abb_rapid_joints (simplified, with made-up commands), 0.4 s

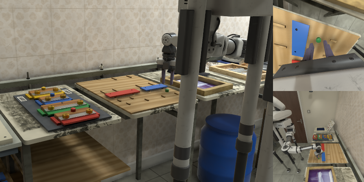R joints 80 81 -90 95 81 -91 75, 694 -284 62, 0 0 -100, -86 -50 0, 33. Torso joints 665. Base. Camera -467 753 478, 78 -56 -29, -58 -82 3
MoveAbsJ [79.7,80.8,-90.3,94.7,80.8,-90.7,74.7], v10, fine, tool0;
g_MoveTo 32.8;
Set_torso [665.4];
Set_base [0.0,0.0,0.0];

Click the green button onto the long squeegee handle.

MoveAbsJ [79.8,80.4,-90.6,94.7,80.3,-90.4,74.7], v20, fine, tool0;
